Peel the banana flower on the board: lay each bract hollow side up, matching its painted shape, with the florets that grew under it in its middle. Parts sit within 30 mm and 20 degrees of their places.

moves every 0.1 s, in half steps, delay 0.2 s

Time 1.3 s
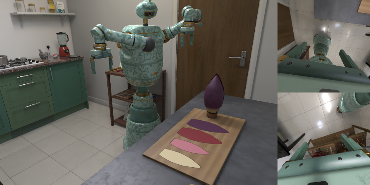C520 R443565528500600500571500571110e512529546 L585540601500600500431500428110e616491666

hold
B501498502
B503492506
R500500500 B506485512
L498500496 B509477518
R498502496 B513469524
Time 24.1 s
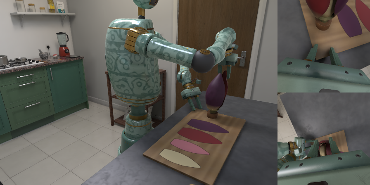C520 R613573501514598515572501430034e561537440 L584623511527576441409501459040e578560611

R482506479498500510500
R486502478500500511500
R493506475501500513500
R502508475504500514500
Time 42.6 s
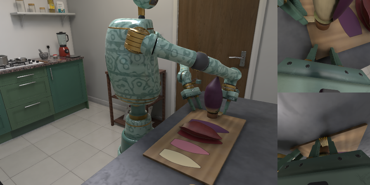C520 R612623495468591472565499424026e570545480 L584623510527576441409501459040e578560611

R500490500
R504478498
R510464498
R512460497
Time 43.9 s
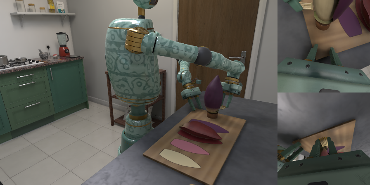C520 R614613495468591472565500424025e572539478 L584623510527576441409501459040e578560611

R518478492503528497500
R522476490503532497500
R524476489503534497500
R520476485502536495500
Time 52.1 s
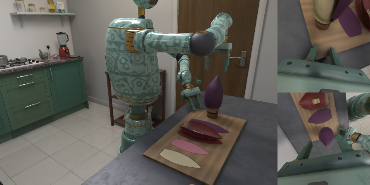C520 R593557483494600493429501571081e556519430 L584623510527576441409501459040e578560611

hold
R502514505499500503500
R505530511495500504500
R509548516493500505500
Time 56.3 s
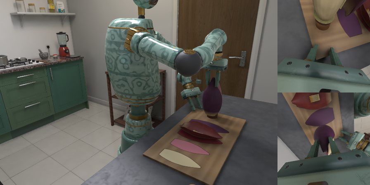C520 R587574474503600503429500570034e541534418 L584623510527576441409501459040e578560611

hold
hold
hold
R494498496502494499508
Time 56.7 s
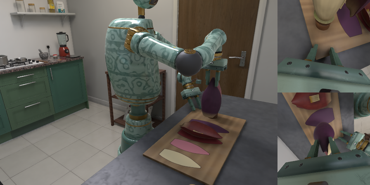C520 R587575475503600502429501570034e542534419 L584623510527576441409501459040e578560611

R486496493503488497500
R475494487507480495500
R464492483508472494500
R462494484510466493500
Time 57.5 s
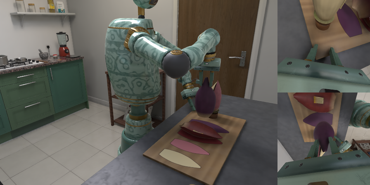C520 R577573471507599513409501541034e528533410 L584623510527576441409501459040e578560611

R484506507504464500500
R484506507504464500500
R484506509506462499500
R484508509506462499500
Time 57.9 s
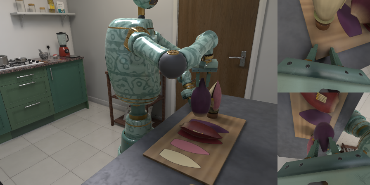C520 R573575473503598518401500515034e526533409 L584623510527576441409501459040e578560611

R484508509504464500500
R484506509504464500500
R484506509504462500500
R484506507504462500500
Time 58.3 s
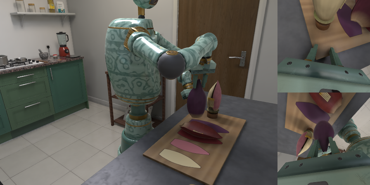C520 R570576475497597522401500486034e525533409 L584623510527576441409501459040e578560611

R484506507505464502500
R484506507505464502500
R484506509503464503500
R484506509503464503500
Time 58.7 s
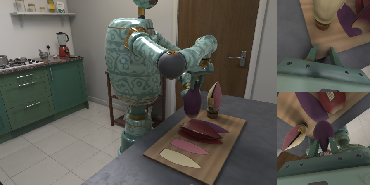C520 R566578476490596524409501459034e525533409 L584623510527576441409501459040e578560611

R484508507503462503500
R484508507504462505500
R487510506504466505500
R497522499507472506500
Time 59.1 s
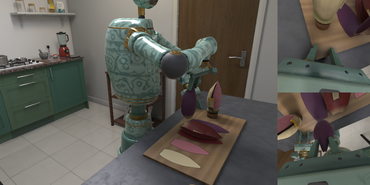C520 R562579478480595523424500435034e528533411 L584623510527576441409501459040e578560611

R511534486509478509500
R535544469509488511500
R555548456509496511500
R563550450509500509500
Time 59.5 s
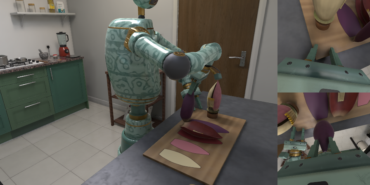C520 R565586475470592525436500423034e530535412 L584623510527576441409501459040e578560611

R566548447508500508500
R561548451504500505500
R555550456502500504500
R547552464501500502500
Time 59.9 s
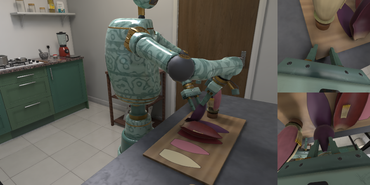C520 R579597464464588530437501423034e536538416 L584623510527576441409501459040e578560611

R539550470501502502500
R531546475
R524542481500500500500
R518532486
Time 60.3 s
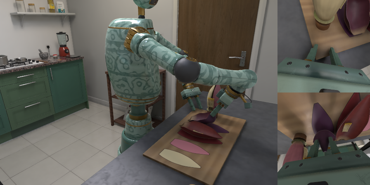C520 R587608457462587532436500423034e542541421 L584623510527576441409501459040e578560611

R512520492
R505510496
hold
hold
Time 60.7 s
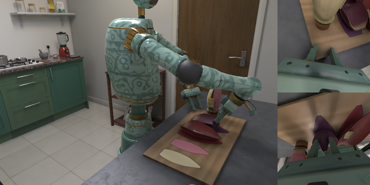C520 R590613455462587532437500423034e544543424 L584623510527576441409501459040e578560611

hold
R498500501
R495500504
R492500506
R490500507
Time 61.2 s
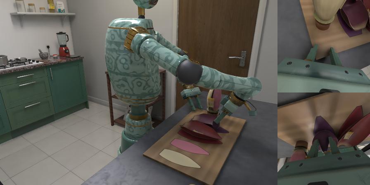C520 R589613455462587531437500423034e544543424 L584623510527576441409501459040e578560611

R491498504
R493498503500500500540
R496500502500500500540
R500500500500500500540
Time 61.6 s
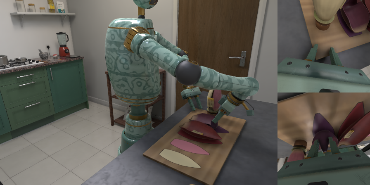C520 R587613457462587531437500423034e542544422 L584623510527576441409501459040e578560611

R500500500500500500526
hold
hold
R500498500500502500500
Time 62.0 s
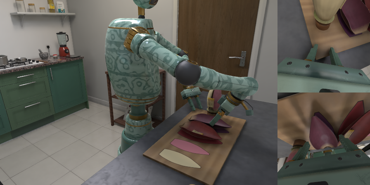C520 R587613457462587531437500423100e542544422 L584623510527576441409501459040e578560611

R502494499500506500500
R502488499500512500500
R502480499499522498500
R502472499498530496500
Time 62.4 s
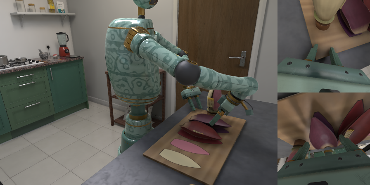C520 R587612457463587532434500425100e541543421 L584623510527576441409501459040e578560611

R502468499497536497500
R502466499497538497460
R502466499497538499460
R502466499497538499460
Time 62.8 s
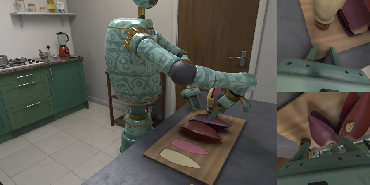C520 R588606457473589538418500442100e534542416 L584623510527576441409501459040e578560611

R501466502497538497478
R496470506495538498500
R490472513496538500500
R487476519496536500500
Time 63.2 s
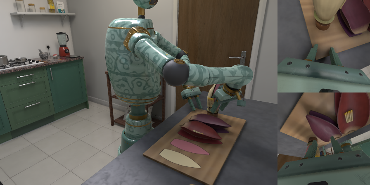C520 R588599457487590541405501468045e527540412 L584623510527576441409501459040e578560611

R487476519496536500500
R485478520494538501500
R487478521494538501500
R491482524495538502500
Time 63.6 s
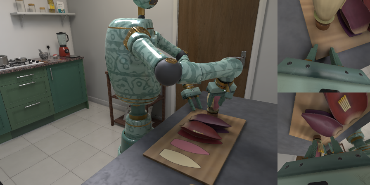C520 R585593461499592539400501496045e520539409 L584623510527576441409501459040e578560611

R496486526495538502500
R501492528495538502500
R507496532495538502500
R510498533495538502500
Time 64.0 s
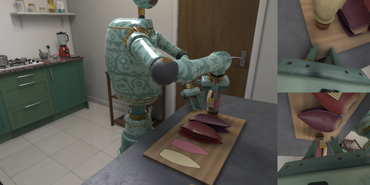C520 R584590466509594533403500524045e519539409 L584623510527576441409501459040e578560611

R512500532495538502500
R510500533495538504500
R509500531495536504500
R510498528496532502500
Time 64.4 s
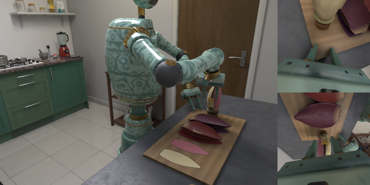C520 R586590473516595525414500551045e525542412 L584623510527576441409501459040e578560611

R507500521496524502500
R504500514499516503500
R503500507501508502500
hold
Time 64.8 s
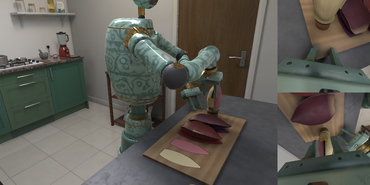C520 R587590479519596519427501568045e530545415 L584623510527576441409501459040e578560611

hold
hold
hold
R503510501
R507520506
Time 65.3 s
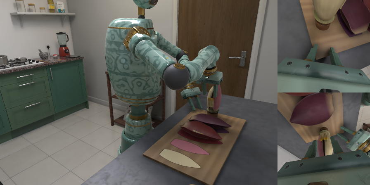C520 R588590479519596519428500570045e531545415 L584623510527576441409501459040e578560611

R510528509
R510532509
R507528506
R504520505
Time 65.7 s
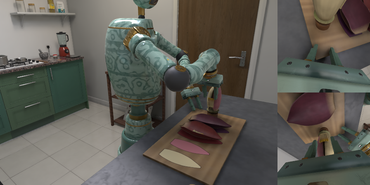C520 R589595481518596519428500570045e532548417 L584623510527576441409501459040e578560611

R503510503
hold
hold
R500498500500500500485
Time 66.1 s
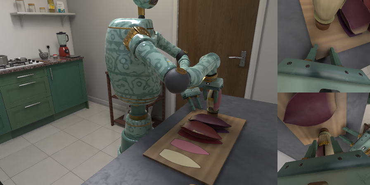C520 R590598481518596519428500570045e532550418 L584623510527576441409501459040e578560611

hold
hold
hold
R499500498
R496500495
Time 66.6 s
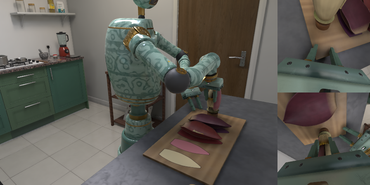C520 R590598481518596519428500570032e532550418 L584623510527576441409501459040e578560611

R492500492
R489500490501500497500
R485500487503500497500
R483496481
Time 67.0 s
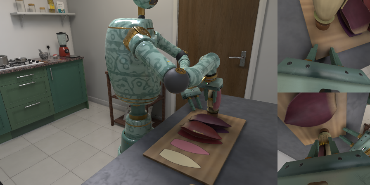C520 R589598480519596519428500570032e530549417 L584623510527576441409501459040e578560611

R482494479
R480492480499500503500
R482492484497500503500
R491494491
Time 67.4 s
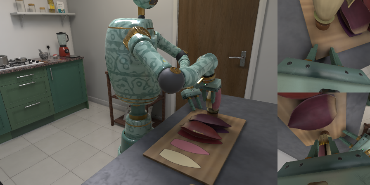C520 R585597476520596520428500570032e524547413 L584623510527576441409501459040e578560611

R498498496
hold
hold
R499500498500494500496
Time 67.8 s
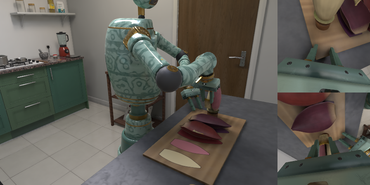C520 R583596474519596519428500570032e524546413 L584623510527576441409501459040e578560611

R498500496502488499509
R497498493503478497500
R493498490503470497500
R493500490505464496500
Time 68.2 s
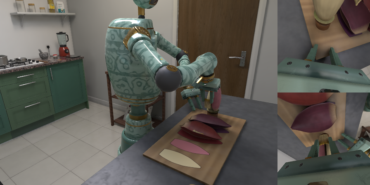C520 R583596474518596521422500563032e522545412 L584623510527576441409501459040e578560611

R493500490507462497500
R492500488505462498500
R491500489505464498500
R492500488505464498500
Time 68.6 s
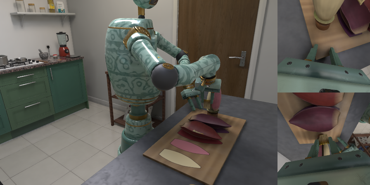C520 R581596471513595530408500539032e519543410 L584623510527576441409501459040e578560611

R492500488506462499500
R492500488506462499500
R493500490506462499500
R492504492506462499500
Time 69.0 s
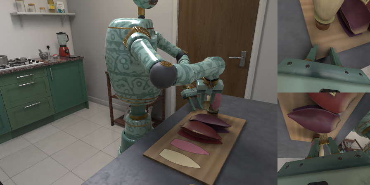C520 R580596469504593537401500511032e518541409 L584623510527576441409501459040e578560611

R493508494506462499500
R496510495506462499500
R496512495507462501500
R494512496505462502500
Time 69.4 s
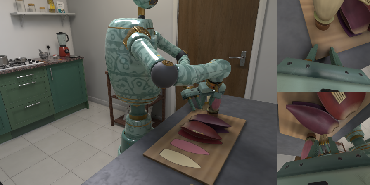C520 R578597467493591541402501483032e520541409 L584623510527576441409501459040e578560611

R496512495505462502500
R496512495505462502500
R496512495505462502500
R496514495503462503500
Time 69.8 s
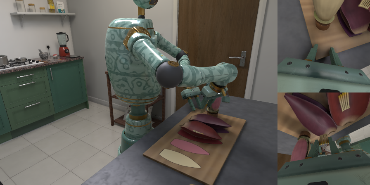C520 R577600466478588541412500452032e525542412 L584623510527576441409501459040e578560611

R496512495504462505500
R496512495504462505500
R496510495503466503500
R497508497503474503500
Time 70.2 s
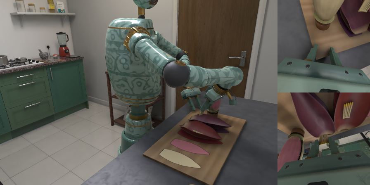C520 R576603465464586536429500429032e532542415 L584623510527576441409501459040e578560611

R497506499503484501500
R497502499501492502500
R499500498
hold
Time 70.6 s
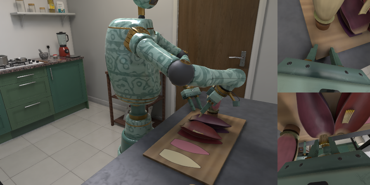C520 R575604465459585533437500422032e535542417 L584623510527576441409501459040e578560611

hold
R503510501503500501500
R504522500504500505500
R507532501507500510500
R509540500509498511500
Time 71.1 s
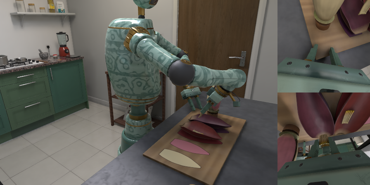C520 R576606465458584534437500422032e536543418 L584623510527576441409501459040e578560611

R510538498509498509500
R511530495504500505500
R510522493501500502500
R511516491
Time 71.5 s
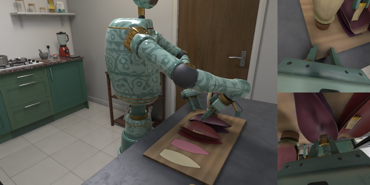C520 R578614464451578539438500422032e541547423 L584623510527576441409501459040e578560611

R511514491
R509514491
R508512494500500500509
R507510495
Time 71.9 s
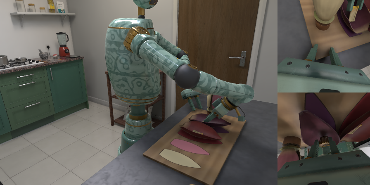C520 R580617463451578539438500422032e543548425 L584623510527576441409501459040e578560611

hold
hold
hold
hold
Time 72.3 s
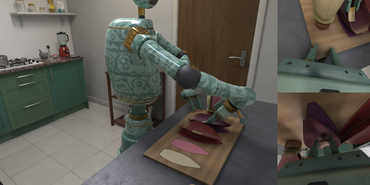C520 R581619462451578539438500422032e544549426 L584623510527576441409501459040e578560611

hold
R500500500500500500510
R500500500500500500507
hold
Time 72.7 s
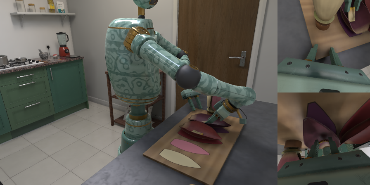C520 R581619462451578539438500422042e544549426 L584623510527576441409501459040e578560611

hold
R502492499499500498500
R503480497498500496500
R506464493496498495500
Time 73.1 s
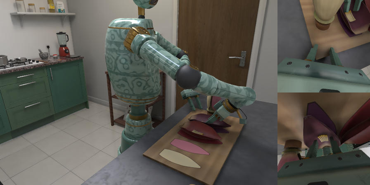C520 R581618462451578539438500422039e543548426 L584623510527576441409501459040e578560611

R509446491493496494500
R509440491494490492518
R508448492494480492500
R504460494494470492500
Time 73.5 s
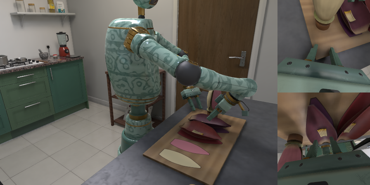C520 R583608460454582534441501419051e543542422 L584623510527576441409501459040e578560611

R501468497495464493500
R499470498497464493500
R499470498497462493500
R499472498497462493500
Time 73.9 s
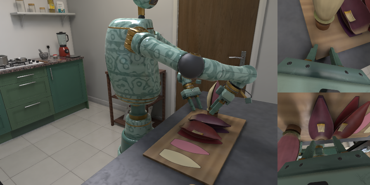C520 R583600460453586519463500407057e545536422 L584623510527576441409501459040e578560611

R499472498497464493500
R501472497499464492500
R501472497499462492500
R499472498499462492500
